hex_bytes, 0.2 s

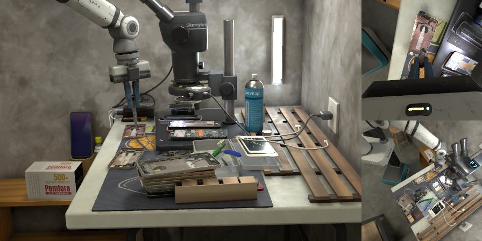R -152 351 1476, 6 100 1, 91 -6 40, 10. Camera 450, -1 27 96, 100 4 0

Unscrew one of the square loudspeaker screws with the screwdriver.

80180E7FF802810337FE9
